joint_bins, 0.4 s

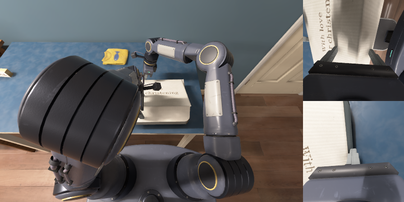R joints -7 72 24 58 -28 64 -58, 568 42 69, -14 26 -96, 99 3 -13, 0. L joints -79 44 -64 124 -138 -42 79, 344 44 158, 7 -14 -99, -100 -1 -7, 100. Torso joints 521. Base. Head 0 60. Camera 39 0 737, 49 0 -87, 0 -100 0

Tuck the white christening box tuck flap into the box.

128 128 128 128 128 128 128 0 132 129 133 130 135 142 121 232 128 128 128 128 128 128
